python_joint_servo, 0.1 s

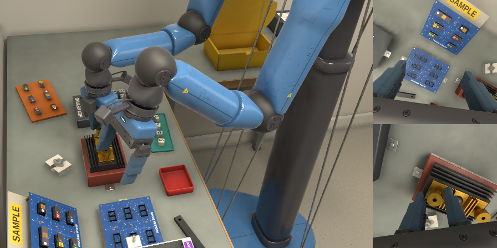R joints -24 19 78 0 -98 -11, 515 -25 97, 0 0 -100, -57 82 0, 33. L joints 9 11 118 2 -109 -169, 525 282 257, 34 3 -94, 31 -95 9, 94. Torso joints 761. Base. Camera 633 949 895, -28 -73 -62, -95 29 8
right.servo_j([-0.411, 0.337, 1.368, 0.002, -1.702, -0.189])
right.gripper.move(0.033)
left.servo_j([0.161, 0.186, 2.067, 0.028, -1.903, -2.955])
left.gripper.move(0.094)
torso.move(0.761)
base.move(0.000, 0.000, 0.000)

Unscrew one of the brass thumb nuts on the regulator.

right.servo_j([-0.412, 0.337, 1.370, 0.001, -1.704, 0.325])
